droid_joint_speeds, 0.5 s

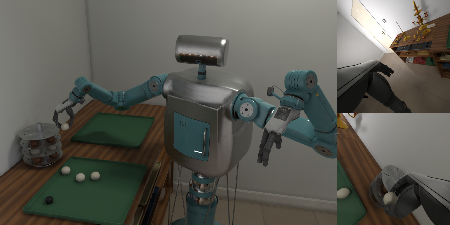R joints 10 58 26 113 38 -97 40, 428 -554 199, 0 1 -100, 74 -67 -1, 33, tips 15 23 124, 21 71 125, 4 70 125. L joints 23 82 38 119 91 -107 25, 358 440 402, 0 0 -100, -100 0 0, 96, tips 15 12 123, 21 -106 124, 4 -106 125. Torso joints 279. Base. Camera 1150 709 841, -71 -59 -38, -65 76 2

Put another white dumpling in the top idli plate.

[0.61, 0.27, -0.48, -0.89, -0.02, 0.26, -0.08, 0.81, 0.000, 0.000, 0.000, 0.000, 0.000, 0.000, 0.000, 0.000, 0.000, 0.00, 0.00, 0.00, 0.00, 0.00, 0.00, 0.00, 0.00, 0.000, 0.000, 0.000, 0.000, 0.000, 0.000, 0.000, 0.000, 0.000, 0.000, 0.000, 0.000, 0.000]
